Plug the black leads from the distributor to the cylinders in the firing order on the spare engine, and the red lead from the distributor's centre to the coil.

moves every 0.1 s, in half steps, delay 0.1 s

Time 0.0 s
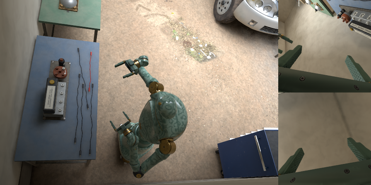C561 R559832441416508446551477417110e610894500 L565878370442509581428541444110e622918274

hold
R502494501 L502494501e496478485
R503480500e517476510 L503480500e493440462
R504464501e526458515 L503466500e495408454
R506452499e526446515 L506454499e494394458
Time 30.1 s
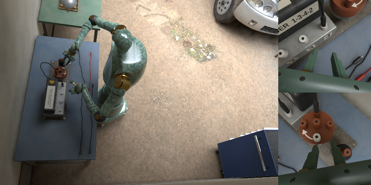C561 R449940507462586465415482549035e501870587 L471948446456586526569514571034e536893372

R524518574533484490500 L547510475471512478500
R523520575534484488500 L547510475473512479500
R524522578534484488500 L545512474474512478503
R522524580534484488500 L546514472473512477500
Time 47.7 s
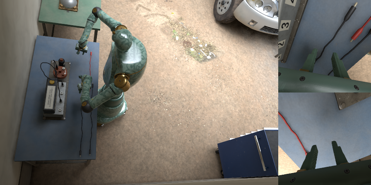C561 R481953549492599511401491509036e507857599 L494955447487598484593518532037e509879386

R553526550533492493500e496522489 L536520545472514481500
R549528547532492494500 L533520543472516481500
R548528546532492494500 L533522543470516483500
R543526543530492493500 L531524539472514484500
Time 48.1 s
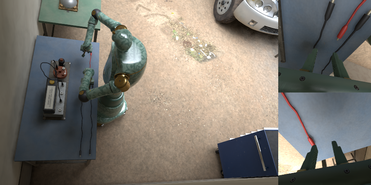C561 R493959561495594534400495501036e506861597 L502959457497593464598510517037e502882409

R539524537528494493500 L527522533476512485500
R531520529521496496500 L521520529483510490500
R523516520514496498500 L514516521489506494500
R513510510507498498500 L509508512
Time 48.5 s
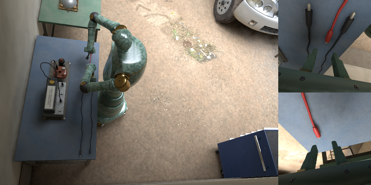C561 R501964569497585552400499495036e503866592 L508964465502585447600502507037e502886428

L503502502
hold
hold
hold
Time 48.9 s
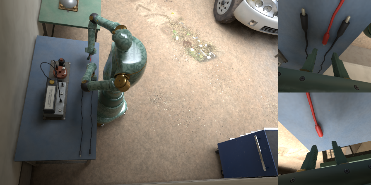C561 R503966570497584555400500494036e503867591 L509965466503584445600501506037e503887431

R500500500500500500497 L500500500500502500497
R503504502 L500504497
R508512503500500500491 L499512494501500498491
R509524504499498502500e501512496 L499524492
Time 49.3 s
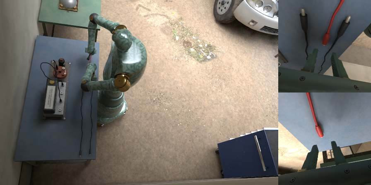C561 R503966571497584555400500494024e503867591 L509966466502584446600501505025e504887431

R509532504e498516489 L499532492500502500500
R506534505e500520487 L498534493
R505534504 L498532496
R503530502 L500528497
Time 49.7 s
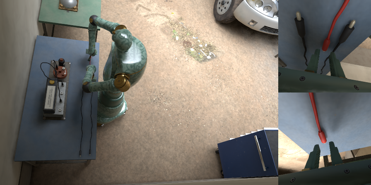C561 R505975572496584554400500494024e503872588 L508974464503584445600500505025e507892430

R502526501 L501524498500500500497
R500520500 L501520498
R500514500 L502516501
R500508500
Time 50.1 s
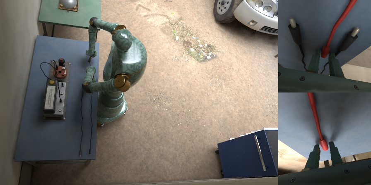C561 R505979572496584554400500494024e504876587 L509978464503584445600500505022e510895432

L500502500
hold
R500500500500500500476 L501500498500500500478
hold
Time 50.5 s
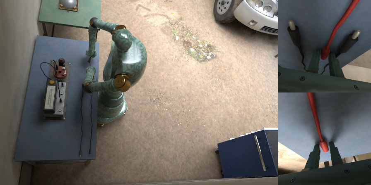C561 R505980572496584554400500494015e504876587 L508979464503584445600500505015e510895432

hold
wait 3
R500484497495502504500 L500484503506498502500
R499464494488504506500e501464526 L498464503511494506500
R499444492481508508500e504442541 L494442505517490510500
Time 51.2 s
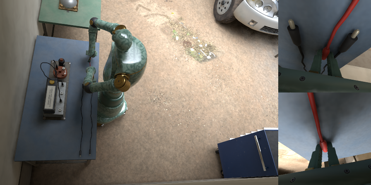C561 R505977572496585552400498495014e504872590 L508976465502585448600501506015e507893428

R494428488476512509500e519432557 L494426508523486513500
R492420484470514510500e538432566 L491418508526484515500
R490418480469514511500e562444574 L488418509528484516500
R488422476469514511500e582466574 L484422508528484516500
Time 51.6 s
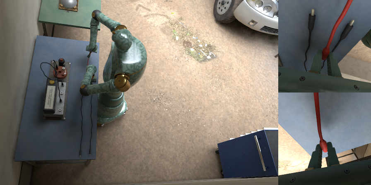C561 R503962569493593535401490505014e512858604 L507960466497593464598510517015e501883416

R484428475468514513500e586476565 L480426510530482517500
R481434476468514513500e583482553 L479432511530482517500
R478436473468514513500e575488540 L477436510530484517500
R476442472468514513500 L474442511530484517500
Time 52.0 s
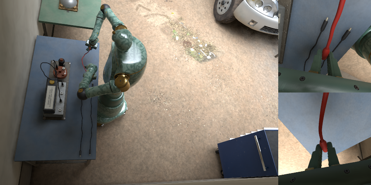C561 R500948564487598516403485517014e526855613 L503947468489598482594516530015e499877407

R474448468468514513500 L472448511530484517500
R473452467468514513500 L472452511530484517500
R472456464468514513500 L472456511530484517500
R472460464468514513500 L472460511530484517500
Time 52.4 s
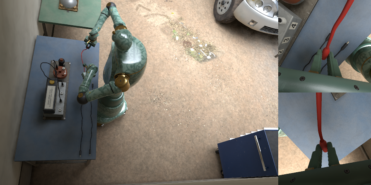C561 R494936557478597494407481532014e537851618 L497935470477597502587519545015e500874397

R474466468470512513500 L472466511527486518500
R481476476476510509500 L478476509520488513500
R485486484484506505500 L486486505516492509500
R487490488488504506500 L489490504512494507500
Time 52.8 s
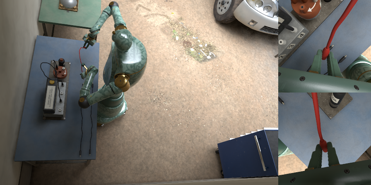C561 R488928550468591475413482545014e542850620 L491927473464591519579519559015e505875389

R490490487488506506500 L489490502510494507500
R491488488488506506500e516510502 L490490503510494507500
R491490488489504504500e519522502 L490490503512494507500
R493492490489504504500e519522502 L490490503512494507500
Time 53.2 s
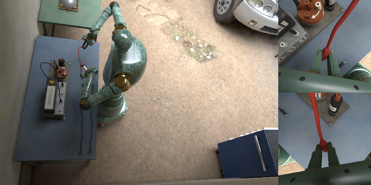C561 R485926547464587468415483550014e545852620 L489925473458588525575518564015e507876386

R490492490488504506500e517518500 L492492501510494507500
R490492490488506506500e519518502 L492492501510496507500
R490494490489506504500e516524499 L492492501511496506500
R488492489486506505500e518526499 L489492502512494507500
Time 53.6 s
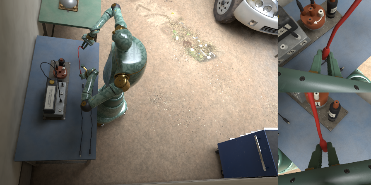C561 R484925545460584463417485554014e547855620 L487924474454584529572516568015e509877385

R485488484480508507500e530538497 L483490502519490512500
R479488481474512511500e539554492 L479488501525486514500
R473488482470514513500e541562486 L473488502528484516500
R467490480469514514500e540574477 L465490503530484517500
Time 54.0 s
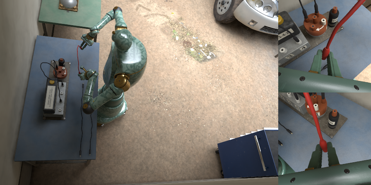C561 R479922541452573452423490563014e555868618 L482921474444574538564510576015e515881380

R448494476469514514500e527596461 L446492512528486519500
R429498468472514511500e506614442 L426496519525486517500
R415504460480510507500e477618425 L408504526519490512500
R408512456489504504500e455610411 L399510531511494506500
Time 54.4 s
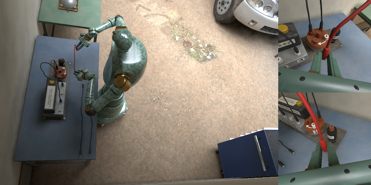C561 R466922536440557444431498572014e557891607 L469920477431558544554501584015e516885382

R407520450e438586410 L398516535505498504500
R414528445e426556422 L401522538
R424538448e432536434 L414532538
R437544454e446526442 L429538534
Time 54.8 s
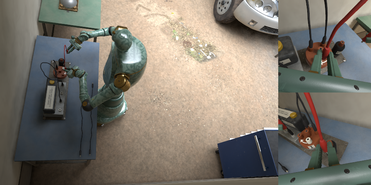C561 R447927525439554442431500573014e542905589 L447925485429555545553500585015e508884394

R459540469e465518456 L452536524
R480530483e484510475 L475528513
R493516492e494504491 L494514505
hold
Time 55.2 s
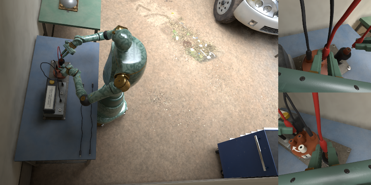C561 R439935519439554442431500573014e537907583 L438932490429555545553499585015e506885400

L502500501
R501500498500500500500
hold
R502500501
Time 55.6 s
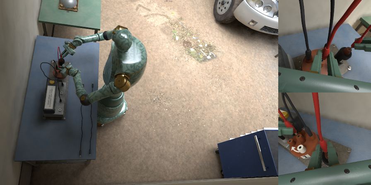C561 R439936519439554443431499573014e537907582 L438932490429555545553500585015e506886400

R500502503 L500502500
R498506503 L500506500499500502500
R496512502498500499500 L502510501
R499514502 L502512501
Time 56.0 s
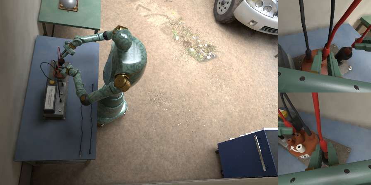C561 R438937520439554442431500573014e537907582 L438933490429554544553500585015e506886400

R500514500 L500514500
R500514500 L501514498
R501512498 L501512498
R503512500 L501510498
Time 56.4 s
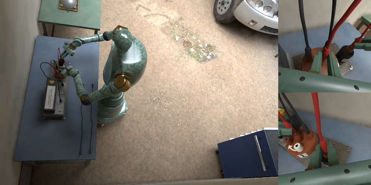C561 R438940520439554442431500573014e537908581 L438936490429554544553500585015e507888401

L500510500
hold
hold
hold
R502516501 L501510498
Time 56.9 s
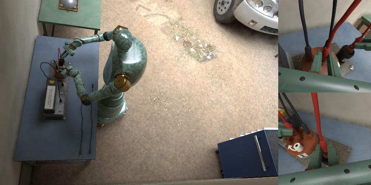C561 R438940520438553442431500573014e537908581 L438937490428554544553500585015e508889402

R502522501 L501518498
R501524498 L500522500
R501528498 L500526500
R500534500 L500530500
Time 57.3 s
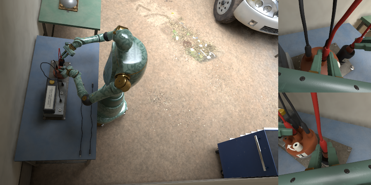C561 R438941520437552442432499573014e538909580 L438938490428553545553501585015e509890402

R500538500502500494500 L500530500498500496500
hold
R501528498
R501520498 L500520500
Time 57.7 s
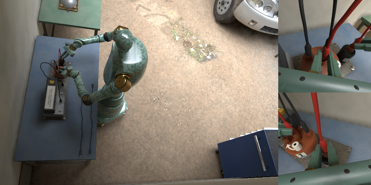C561 R438942520437551442432499573014e538909580 L438938490427552545553501585015e509891403

R501512498 L500510500
R500502500 L500502500
R500496500 L500496500
L500494500
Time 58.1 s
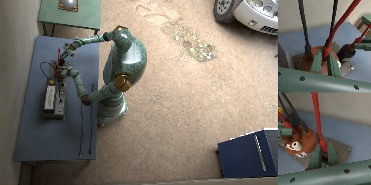C561 R438942520439554442432500573014e538909580 L438938490428554544553501585015e509890402

R503494500
hold
hold
R503498500 L503498500
R503500500499500502510 L503500500500500503510
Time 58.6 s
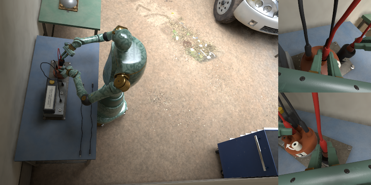C561 R438942520439554442432500573014e538909580 L438938490429555544553501585015e508889402

R503502500500500500509 L503502500500500500509
R502502501500500500500
hold
L500500500
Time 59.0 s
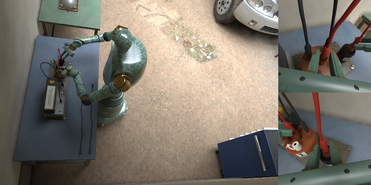C561 R438942520439554442432500573023e538909580 L438939490429555544553501585024e508890402

hold
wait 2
R510494507 L510494493
R518484516e513490525 L522484487
R531476526504498498500 L537476478496502499500
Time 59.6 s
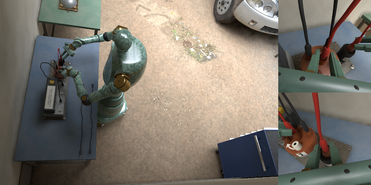C561 R439941521439554442432500573023e539908583 L439938489429555544553501585024e509889400

R537472531511494496500 L545472471491504496500e500474457
R536482525519490494500 L541482463483508490500
R529492515526486492504 L536496459476512485504
R527500508530484490500 L533502453473514482500
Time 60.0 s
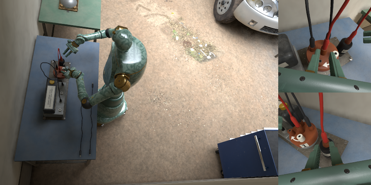C561 R446937526442560445429496570023e541904590 L447933483432560542556505583024e509884393

R528504506533484490500 L535506444472514481500
R530506503533484490503 L538508436472514481503
R532506501531484489505 L542510429472516481505
R533508500530484490500 L545514421472516481500e505450461
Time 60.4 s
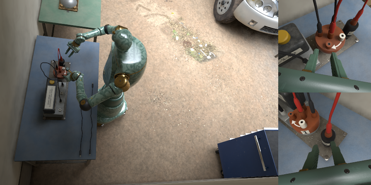C561 R453938527455578456419486557032e535897595 L456935470447578533567514573033e507871383

R534512498530484490500 L544516415472514481500e507450460
R537514498531486489500 L546516409470514483500
R536514495531486489503 L547516408472514481504
R535516494530484490500e463482492 L548518403472514481500
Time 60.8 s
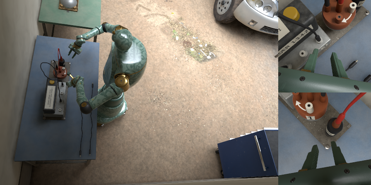C561 R461941527466589471412481543035e528893595 L465938451461590521576519562037e510862373

R536516492530484490500e454470495 L548520401473514482500
R536516492530486490500e444456495 L546522402473514482500
R535518494529486492500e437450490 L545522401473514482500
R533518493527486491500e436452482 L545522401475514483500
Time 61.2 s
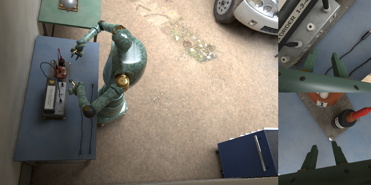C561 R468944525474596487407479530035e520888594 L474942432473596508584520551037e515858367

R533520493528486489500e437460470 L545522401474512485500
R533520493528486489500e442466461 L545524401472512484500
R534520491528486489500e447474455 L545524401473514482500
R534522491530486490500e453482447 L544524403473514482500
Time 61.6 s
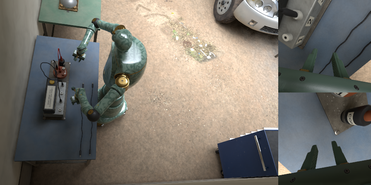C561 R476949523482598507403481513035e504877586 L485947408486598489591517537037e524855359

R533524493530486490500e457488440 L542524401472514484500
R532522491530484490500e463494437 L541524403472514484500e530508483
R530522490530484490500e463494429 L541526403472512484500e532516484
R530524490530484490500e464490422 L540526407472514484500
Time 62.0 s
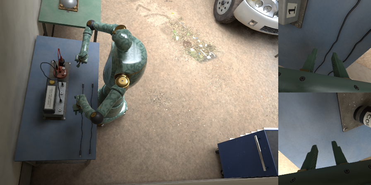C561 R482954522486596525401486500035e497876576 L493952389495596472596513525037e529855356

R529524492530486490500e469492419 L536526412472514484500e519516494
R526524492530486490500e477496417 L534524418474514485500e519522494
R520522493527488491500e487504425 L531524426476512485500
R518518493518492493500 L523520443483508490500
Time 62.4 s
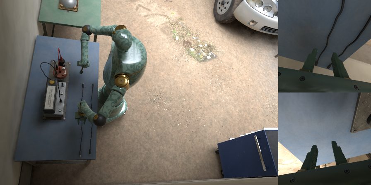C561 R488960520489587548401496484035e490875554 L502959367503587452599503512037e535860354

R512514494510494497500 L516514462489504494500
R507508498 L510506483
hold
R502500501
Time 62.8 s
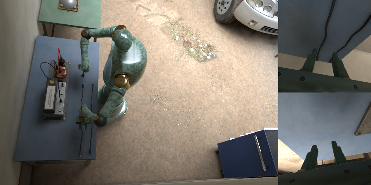C561 R490963519489584553402500480035e490876550 L504961360505584446600500509037e535861354

hold
L500500500500502500500
B500505500
B499513500
